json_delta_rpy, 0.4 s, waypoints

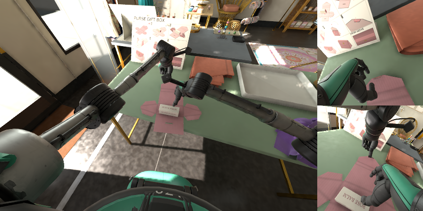R 502 -19 866, 3 25 -97, 100 -7 1, 42, tips 15 7 124, 16 84 126, 6 44 74, -10 40 66, -21 39 60. L 671 19 847, -18 -15 -97, -96 -18 21, 18, tips 17 -24 106, 17 -69 108, 6 -44 75, -10 -40 66, -21 -39 59. Base. Camera 142 11 1269, 60 9 -80, 13 -99 -2

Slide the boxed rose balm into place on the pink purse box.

{"right": {"position": {"x": -44.3, "y": 21.4, "z": -3.7}, "rotation": {"roll": -1.8, "pitch": 0.0, "yaw": -2.9}, "grip": 0.42, "thumb": {"thumb_x": 0.1, "thumb_y": 1.9, "thumb_z": 0.1}, "index": {"index_x": -1.0, "index_y": 0.0, "index_z": 0.0}, "middle": {"middle_x": 1.0, "middle_y": 0.0, "middle_z": 0.0}, "ring": {"ring_x": 1.0, "ring_y": 0.0, "ring_z": 0.0}, "little": {"little_x": 0.0, "little_y": 1.0, "little_z": 0.0}}, "left": {"position": {"x": -5.8, "y": 7.6, "z": -11.6}, "rotation": {"roll": 6.4, "pitch": 1.1, "yaw": 3.4}, "thumb": {"thumb_x": 0.0, "thumb_y": -0.5, "thumb_z": 0.3}, "index": {"index_x": 0.0, "index_y": 0.1, "index_z": 0.0}, "middle": {"middle_x": 0.0, "middle_y": -0.1, "middle_z": 0.0}, "little": {"little_x": 1.0, "little_y": -0.1, "little_z": 0.0}}, "base": {"forward": 0.0, "left": -0.2, "turn_left": 0.0}}
